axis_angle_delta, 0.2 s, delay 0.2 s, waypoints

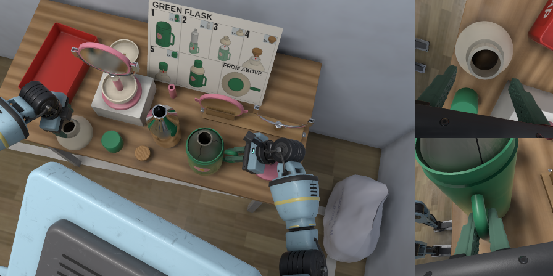R 515 -116 853, -6 72 -69, 100 8 0, 14. L 484 410 863, 2 0 -100, 99 11 2, 74. Base. Camera 205 -124 2024, 28 7 -96, 25 -97 0

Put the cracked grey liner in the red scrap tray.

right position: 0.0 0.0 0.0; rotation: 0.74 0.67 0.06 0.3; gripper: 0.0
left position: -0.1 -3.5 3.2; rotation: -0.17 -0.22 -0.96 11.5
base: 0.0 0.0 0.0
